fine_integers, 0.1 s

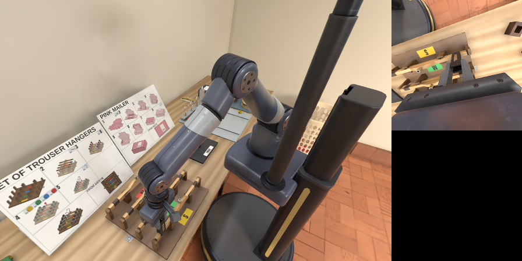R 132 539 139, 0 1 -100, -27 96 1, 23. Base. Camera -173 708 776, 55 -58 -60, -71 -71 4
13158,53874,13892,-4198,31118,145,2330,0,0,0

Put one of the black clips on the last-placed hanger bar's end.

13107,53868,12124,-4199,31098,189,21,1,1,0
